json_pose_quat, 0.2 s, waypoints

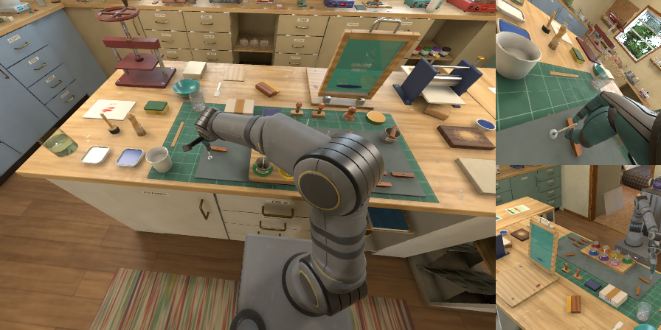R 431 355 78, 1 0 -100, 86 50 0, 7, tips 13 25 104, 13 54 106, 6 37 62. Base. Head 6 54. Camera 12 167 572, 58 6 -81, 10 -99 0
{"arm": {"position": [0.431, 0.355, 0.078], "rotation": [0.002, 0.498, 0.867, 0.001], "gripper": 0.007, "thumb": [0.013, 0.025, 0.104], "index": [0.013, 0.054, 0.106], "middle": [0.006, 0.037, 0.062]}, "base": [0.000, 0.000, 0.000], "head": [0.102, 0.950]}

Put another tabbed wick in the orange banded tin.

{"arm": {"position": [0.428, 0.354, 0.078], "rotation": [-0.002, 0.498, 0.867, -0.001], "gripper": 0.000, "thumb": [0.013, 0.030, 0.104], "index": [0.014, 0.046, 0.106], "middle": [0.005, 0.037, 0.062]}, "base": [0.000, -0.001, 0.001], "head": [0.088, 0.949]}
